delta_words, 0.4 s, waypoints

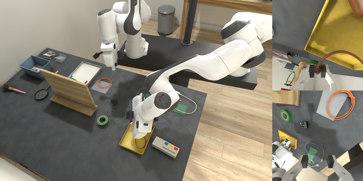R -169 681 740, 5 93 -36, 7 36 93, 40. L -77 795 460, -49 85 21, -1 23 -97, 13. Camera 850, -6 77 63, 100 7 0

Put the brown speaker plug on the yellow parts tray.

L right 16 down 18 near 9 tipnear 1 cw 3 tipright 3 close 13
